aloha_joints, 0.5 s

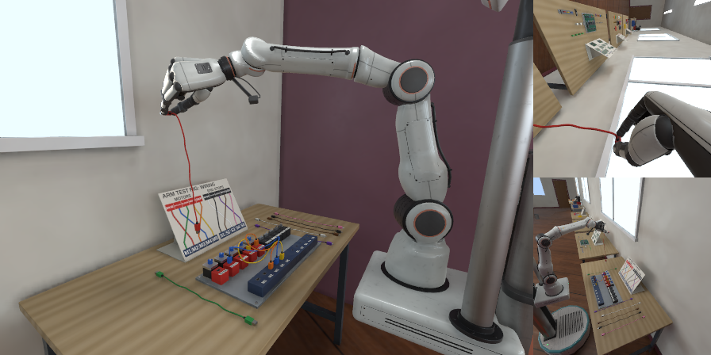R joints -20 6 78 -137 -40 92, 722 292 585, 82 -2 -57, 10 99 10, 1, tips 17 51 177, 23 82 178, 10 64 88, -15 61 79, -31 60 72. Torso joints 520. Base. Camera 72 791 533, 52 -83 -19, -85 -53 2
[-0.343, 0.098, 1.370, -2.391, -0.705, 1.613, 0.01, 0.017, 0.051, 0.177, 0.023, 0.082, 0.178, 0.010, 0.064, 0.088, -0.015, 0.061, 0.079, -0.031, 0.060, 0.072, 0.520, 0.000, 0.000, 0.000]

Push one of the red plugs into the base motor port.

[-0.342, 0.098, 1.369, -2.391, -0.705, 1.614, 0.00, 0.020, 0.063, 0.173, 0.024, 0.070, 0.174, 0.010, 0.064, 0.088, -0.014, 0.062, 0.079, -0.031, 0.059, 0.072, 0.520, 0.000, 0.000, 0.000]
